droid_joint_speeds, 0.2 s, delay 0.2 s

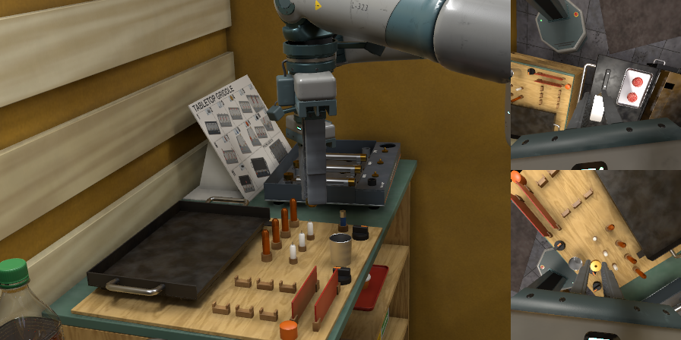R joints 84 41 -90 122 -97 89 58, 502 -170 1005, 1 0 -100, 39 -92 0, 26. L joints 113 56 -97 110 106 -97 54, 542 329 1199, 0 0 -100, 0 100 0, 28. Torso joints 796. Base. Camera 629 1234 1528, -1 -95 -31, -100 3 -6

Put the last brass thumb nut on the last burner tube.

[0.06, 0.63, -0.08, -0.03, 0.03, -0.10, -1.23, 1.00, 0.00, 0.00, 0.00, 0.00, 0.00, 0.00, 0.00, 0.78, 0.000, 0.000, 0.000, 0.00]
